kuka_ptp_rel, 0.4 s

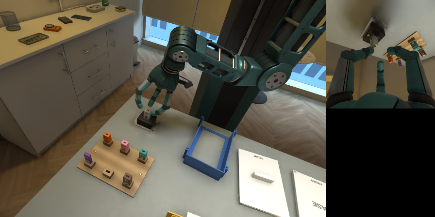R joints 87 -2 111 -28 -102 -72, 69 -345 102, 18 -35 -92, 93 -25 28, 38, tips 0 -27 153, 23 13 152, -24 14 152. Torso joints 827. Base. Camera 503 -362 505, -72 11 -68, 3 99 13

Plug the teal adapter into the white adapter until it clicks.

PTP_REL {A1 -0.97, A2 -5.24, A3 3.53, A4 12.43, A5 0.19, A6 31.77}
GRIP(38.3)
